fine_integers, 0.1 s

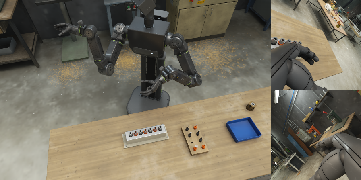R 388 -487 518, 75 -66 1, -66 -75 5, 81, tips 13 -10 103, 18 89 104, 3 90 105, -11 90 102, -24 88 86. L 473 89 273, 19 -96 -21, -92 -25 31, 62, tips 13 -2 105, 20 -75 105, 5 -78 105, -9 -34 56, -18 -32 50. Base. Camera 1183 329 1209, -57 -23 -79, -33 94 -4
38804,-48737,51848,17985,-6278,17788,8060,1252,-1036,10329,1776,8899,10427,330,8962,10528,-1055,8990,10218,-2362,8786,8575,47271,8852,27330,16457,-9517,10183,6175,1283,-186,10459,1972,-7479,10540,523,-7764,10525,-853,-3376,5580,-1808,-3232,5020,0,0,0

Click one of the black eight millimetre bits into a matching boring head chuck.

38830,-48701,51855,17989,-6283,17786,8060,1252,-1034,10330,1776,8898,10428,330,8961,10529,-1056,8989,10218,-2362,8785,8576,48410,9677,21626,18452,-8814,8931,4177,1284,-1420,10454,1972,-6331,10545,523,-6561,10526,-857,-3393,5575,-1752,-3225,5047,-9,-16,-1
